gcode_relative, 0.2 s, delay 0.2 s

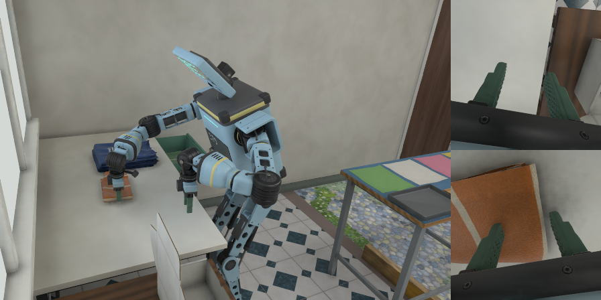R 568 -114 833, -2 -22 -98, 9 97 -22, 60. L 368 315 981, 1 0 -100, 17 99 1, 49. Base. Camera 793 1461 1769, -41 -82 -40, -90 43 6

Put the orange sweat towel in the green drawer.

T1 G91 G1 X-0.5 Y-0.2 Z-1.2
